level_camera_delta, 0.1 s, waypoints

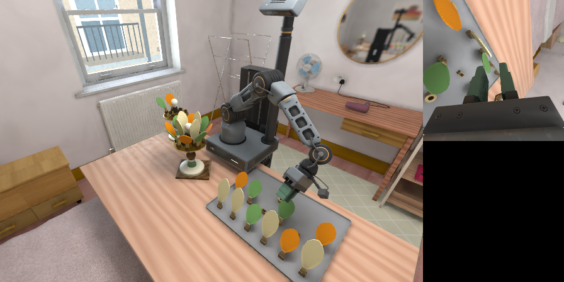R 250 566 514, -61 74 -29, -66 -67 -33, 22. Base. Camera 1573, -1 54 84, 100 1 0

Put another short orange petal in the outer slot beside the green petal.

R551565447504466494500 B500500500
